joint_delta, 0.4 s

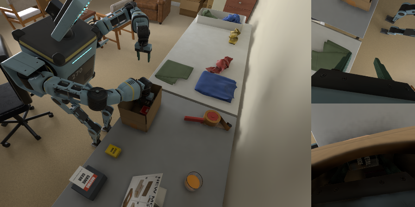R joints 101 -3 -99 62 83 -77 -23, 524 58 26, 1 1 -100, 100 0 1, 90. L joints 141 63 -112 122 102 -87 -29, 410 296 232, 0 0 -100, -100 -8 0, 66. Torso joints 442. Base. Camera 818 -579 905, -20 60 -78, 93 36 3

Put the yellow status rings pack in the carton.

R508505506511502492504504 B500500500
